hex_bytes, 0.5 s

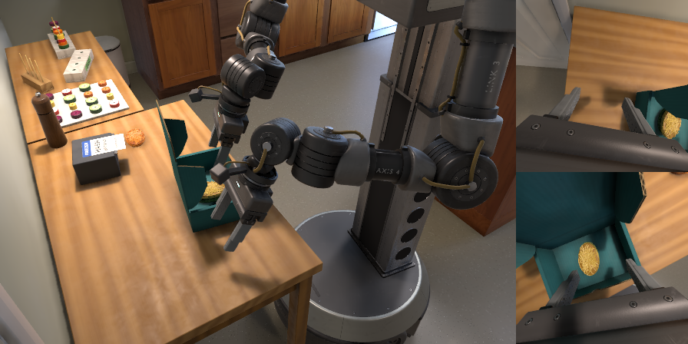R -114 605 780, -35 93 -8, -20 0 98, 84. L -77 591 526, -48 86 -18, -35 0 93, 76. Base. Camera 707, -1 65 76, 100 2 0

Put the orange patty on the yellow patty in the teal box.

8A4D0980B6A07E1C1F3CA8008008008008008004FD800800800
